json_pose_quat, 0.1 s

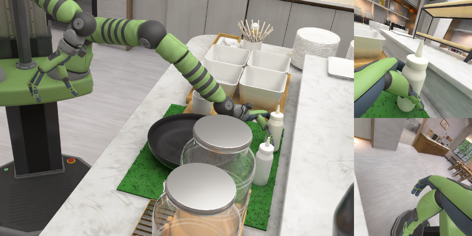R 510 97 290, -1 4 -100, 2 -100 -4, 102, tips 15 -18 143, 23 98 144, 7 99 144. L 607 900 68, 58 49 -65, 55 -83 -12, 55, tips 16 -5 148, 24 -72 144, 5 -78 146. Camera 1776 45 1013, -79 30 -54, 31 95 7
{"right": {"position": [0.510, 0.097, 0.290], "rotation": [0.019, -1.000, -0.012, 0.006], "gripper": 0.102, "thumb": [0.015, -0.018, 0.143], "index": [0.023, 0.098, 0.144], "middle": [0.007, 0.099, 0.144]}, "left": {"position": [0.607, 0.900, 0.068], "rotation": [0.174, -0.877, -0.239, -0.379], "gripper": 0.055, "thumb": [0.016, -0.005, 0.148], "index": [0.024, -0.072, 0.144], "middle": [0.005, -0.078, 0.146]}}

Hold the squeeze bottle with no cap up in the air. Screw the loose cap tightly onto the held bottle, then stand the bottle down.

{"left": {"position": [0.613, 0.900, 0.065], "rotation": [0.177, -0.893, -0.235, -0.340], "gripper": 0.040, "thumb": [0.016, -0.028, 0.149], "index": [0.021, -0.053, 0.139], "middle": [0.006, -0.066, 0.143]}}
